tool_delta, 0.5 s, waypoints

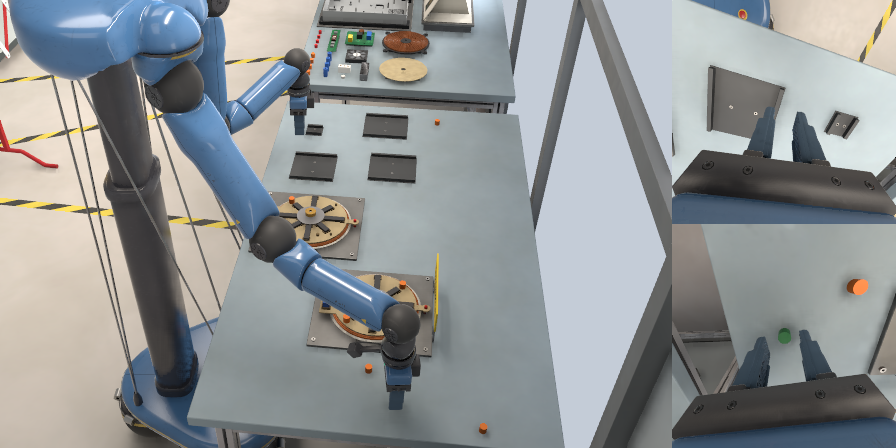R 123 1276 936, 0 100 0, -3 0 100, 40. L -111 1218 1877, 0 100 0, 0 0 100, 26. Base. Camera 2174, 0 65 76, 100 0 0

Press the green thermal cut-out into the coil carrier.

R500501518 L500500500 B500500500
